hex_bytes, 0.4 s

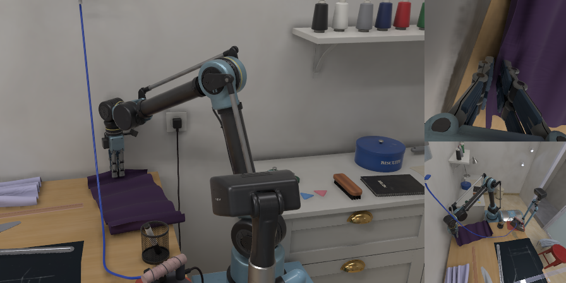R -363 796 1661, 0 100 0, 41 0 -91, 13. Camera 1636, 0 37 93, 100 -1 0

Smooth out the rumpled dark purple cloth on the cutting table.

7FD7F87CB7F88018009EA
